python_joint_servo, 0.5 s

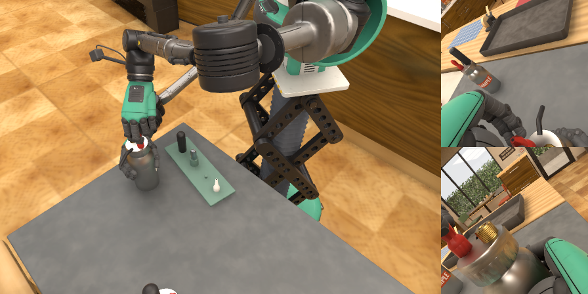R joints 26 -2 -41 56 103 -33 -16, 460 201 92, -29 92 -26, 95 30 1, 48, tips 16 13 123, 20 76 125, 5 78 124, -12 82 121, -27 86 108. L joints 104 35 -117 106 74 -99 147, 453 192 214, 0 -1 -100, -23 -97 1, 6, tips 16 -37 124, 24 -58 125, 6 -57 124, -10 -40 64, -21 -40 57. Torso joints 362. Base. Camera 355 781 794, -12 -66 -74, -98 18 1
right.servo_j([0.455, -0.037, -0.723, 0.983, 1.802, -0.569, -0.273])
right.gripper.move(0.048)
right.move_thumb(0.016, 0.013, 0.123)
right.move_index(0.020, 0.076, 0.125)
right.move_middle(0.005, 0.078, 0.124)
right.move_ring(-0.012, 0.082, 0.121)
right.move_little(-0.027, 0.086, 0.108)
left.servo_j([1.817, 0.608, -2.041, 1.843, 1.296, -1.724, 2.563])
left.gripper.move(0.006)
left.move_thumb(0.016, -0.037, 0.124)
left.move_index(0.024, -0.058, 0.125)
left.move_middle(0.006, -0.057, 0.124)
left.move_ring(-0.010, -0.040, 0.064)
left.move_little(-0.021, -0.040, 0.057)
torso.move(0.362)
base.move(0.000, 0.000, 0.000)

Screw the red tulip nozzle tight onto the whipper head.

right.servo_j([0.458, -0.035, -0.728, 0.984, 1.797, -0.568, -0.259])
right.gripper.move(0.034)
right.move_thumb(0.018, 0.054, 0.113)
right.move_index(0.020, 0.054, 0.120)
right.move_middle(0.005, 0.063, 0.120)
right.move_ring(-0.012, 0.075, 0.120)
right.move_little(-0.026, 0.084, 0.108)
left.servo_j([1.952, 0.961, -2.195, 2.176, 0.852, -1.178, 1.708])
left.gripper.move(0.000)
left.move_thumb(0.019, -0.069, 0.108)
left.move_index(0.020, -0.040, 0.117)
left.move_middle(0.005, -0.043, 0.118)
left.move_ring(-0.010, -0.040, 0.059)
left.move_little(-0.021, -0.040, 0.054)
torso.move(0.361)
